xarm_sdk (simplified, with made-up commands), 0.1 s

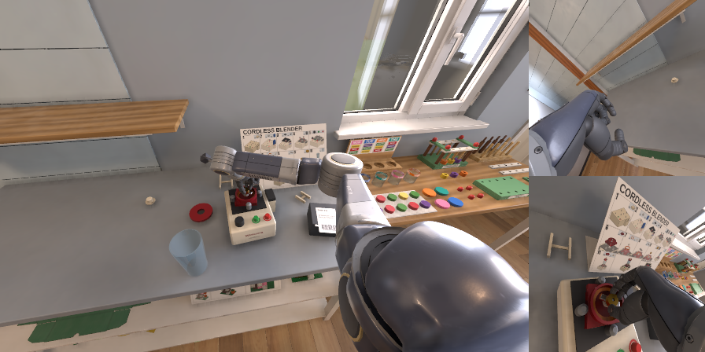R 592 -275 150, 0 0 -100, 51 -86 0, 16, tips 14 31 124, 24 63 125, 6 61 125, -10 41 57, -21 41 52. L 481 319 333, 34 3 -94, -94 -8 -34, 15, tips 17 -25 106, 17 -68 108, 6 -44 74, -10 -40 66, -21 -39 59. Base. Head -33 39. Camera 106 -46 654, 65 -42 -64, -54 -84 0
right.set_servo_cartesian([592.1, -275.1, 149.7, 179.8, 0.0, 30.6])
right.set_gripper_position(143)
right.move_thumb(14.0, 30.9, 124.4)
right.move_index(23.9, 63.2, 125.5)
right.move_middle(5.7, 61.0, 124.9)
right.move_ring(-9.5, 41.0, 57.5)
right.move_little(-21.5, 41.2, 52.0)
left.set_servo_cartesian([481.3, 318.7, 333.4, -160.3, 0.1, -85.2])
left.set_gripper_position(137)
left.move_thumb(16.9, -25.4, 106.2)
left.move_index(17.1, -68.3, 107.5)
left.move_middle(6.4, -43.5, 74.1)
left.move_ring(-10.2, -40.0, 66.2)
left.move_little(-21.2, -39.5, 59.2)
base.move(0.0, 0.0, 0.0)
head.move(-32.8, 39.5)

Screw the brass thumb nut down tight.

right.set_servo_cartesian([592.8, -275.3, 150.1, 179.8, 0.0, 30.5])
right.set_gripper_position(16)
right.move_thumb(17.1, 39.9, 122.4)
right.move_index(22.9, 58.4, 124.6)
right.move_middle(5.7, 58.1, 123.9)
right.move_ring(-9.7, 42.1, 57.0)
right.move_little(-21.3, 41.5, 50.9)
left.set_servo_cartesian([481.3, 318.7, 333.2, -160.3, 0.2, -85.2])
left.move_middle(6.4, -43.5, 74.2)
left.move_ring(-10.3, -40.4, 66.1)
left.move_little(-21.4, -39.5, 58.5)
base.move(0.2, 0.0, 0.0)
